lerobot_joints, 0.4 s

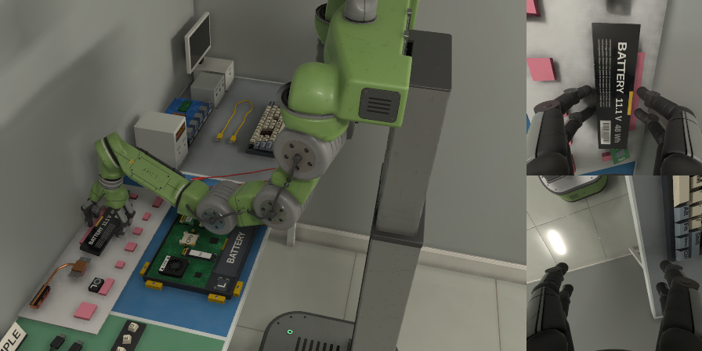R joints 82 -16 79 47 124 143 57, 139 -614 81, 0 0 -100, 96 -27 0, 126, tips 18 -74 147, 18 74 147, -18 74 147, -18 -74 147. L joints -13 17 31 59 36 -117 -129, 623 89 28, 21 1 -98, 98 -1 21, 63, tips 18 40 147, 18 -40 147, -18 -40 146, -18 40 146. Torso joints 680. Base. Camera -48 1121 1109, 18 -77 -62, -97 -25 2
{"right_j1.pos": 82.1, "right_j2.pos": -15.8, "right_j3.pos": 79.1, "right_j4.pos": 47.0, "right_j5.pos": 123.8, "right_j6.pos": 142.9, "right_j7.pos": 57.1, "right_grip.pos": 100, "right_thumb_x.pos": 18.4, "right_thumb_y.pos": -73.8, "right_thumb_z.pos": 146.7, "right_index_x.pos": 18.4, "right_index_y.pos": 73.7, "right_index_z.pos": 146.7, "right_middle_x.pos": -18.4, "right_middle_y.pos": 73.7, "right_middle_z.pos": 146.7, "right_ring_x.pos": -18.4, "right_ring_y.pos": -73.7, "right_ring_z.pos": 146.7, "left_j1.pos": -12.6, "left_j2.pos": 17.0, "left_j3.pos": 30.9, "left_j4.pos": 59.2, "left_j5.pos": 36.2, "left_j6.pos": -117.0, "left_j7.pos": -129.3, "left_grip.pos": 50, "left_thumb_x.pos": 18.2, "left_thumb_y.pos": 39.6, "left_thumb_z.pos": 146.8, "left_index_x.pos": 18.4, "left_index_y.pos": -39.8, "left_index_z.pos": 146.5, "left_middle_x.pos": -18.4, "left_middle_y.pos": -39.6, "left_middle_z.pos": 146.2, "left_ring_x.pos": -18.4, "left_ring_y.pos": 39.9, "left_ring_z.pos": 146.3, "t1.pos": 680.0, "forward.pos": 0.0, "left.pos": 0.0, "turn_left.pos": 0.0}

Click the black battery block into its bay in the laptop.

{"right_j1.pos": 82.0, "right_j2.pos": -15.7, "right_j3.pos": 79.0, "right_j4.pos": 46.9, "right_j5.pos": 123.8, "right_j6.pos": 142.9, "right_j7.pos": 57.1, "right_grip.pos": 100, "right_thumb_x.pos": 18.4, "right_thumb_y.pos": -73.8, "right_thumb_z.pos": 146.7, "right_index_x.pos": 18.4, "right_index_y.pos": 73.6, "right_index_z.pos": 146.7, "right_middle_x.pos": -18.4, "right_middle_y.pos": 73.6, "right_middle_z.pos": 146.7, "right_ring_x.pos": -18.4, "right_ring_y.pos": -73.6, "right_ring_z.pos": 146.7, "left_j1.pos": -12.8, "left_j2.pos": 17.3, "left_j3.pos": 30.6, "left_j4.pos": 58.9, "left_j5.pos": 35.9, "left_j6.pos": -116.6, "left_j7.pos": -129.4, "left_grip.pos": 42, "left_thumb_x.pos": 18.2, "left_thumb_y.pos": 34.6, "left_thumb_z.pos": 146.8, "left_index_x.pos": 18.4, "left_index_y.pos": -34.7, "left_index_z.pos": 146.5, "left_middle_x.pos": -18.4, "left_middle_y.pos": -34.5, "left_middle_z.pos": 146.2, "left_ring_x.pos": -18.4, "left_ring_y.pos": 34.9, "left_ring_z.pos": 146.3, "t1.pos": 679.9, "forward.pos": 0.0, "left.pos": -0.1, "turn_left.pos": 0.0}
